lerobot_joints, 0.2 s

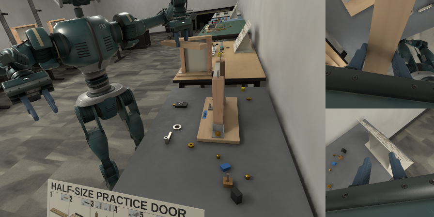R joints 67 76 -61 124 50 -59 50, 524 -309 1167, 81 7 -58, 9 -100 0, 38. L joints 82 102 -61 126 105 -106 26, 269 421 1167, 0 -1 -100, -2 -100 1, 49. Torso joints 496. Base. Camera 1100 -302 1378, -74 47 -48, 60 79 -14
{"right_j1.pos": 66.8, "right_j2.pos": 76.3, "right_j3.pos": -61.0, "right_j4.pos": 124.3, "right_j5.pos": 50.1, "right_j6.pos": -58.5, "right_j7.pos": 49.7, "right_grip.pos": 35, "left_j1.pos": 81.8, "left_j2.pos": 101.7, "left_j3.pos": -60.6, "left_j4.pos": 126.4, "left_j5.pos": 104.8, "left_j6.pos": -106.0, "left_j7.pos": 26.0, "left_grip.pos": 45, "t1.pos": 495.9, "forward.pos": 0.0, "left.pos": 0.0, "turn_left.pos": 0.0}

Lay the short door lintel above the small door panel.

{"right_j1.pos": 66.9, "right_j2.pos": 76.1, "right_j3.pos": -61.1, "right_j4.pos": 124.1, "right_j5.pos": 50.1, "right_j6.pos": -58.8, "right_j7.pos": 49.7, "right_grip.pos": 35, "left_j1.pos": 81.8, "left_j2.pos": 101.7, "left_j3.pos": -60.6, "left_j4.pos": 126.2, "left_j5.pos": 104.8, "left_j6.pos": -106.0, "left_j7.pos": 25.9, "left_grip.pos": 36, "t1.pos": 496.0, "forward.pos": -7.4, "left.pos": 2.4, "turn_left.pos": -2.6}
